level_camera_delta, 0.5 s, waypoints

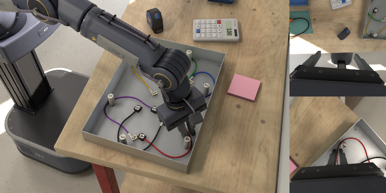R 70 764 468, 20 97 -11, -86 12 -49, 11. L -53 609 951, 0 100 0, -41 0 -91, 110. Camera 784, -4 79 61, 100 5 0

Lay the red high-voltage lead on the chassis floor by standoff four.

R490480514502500503501 L500500500
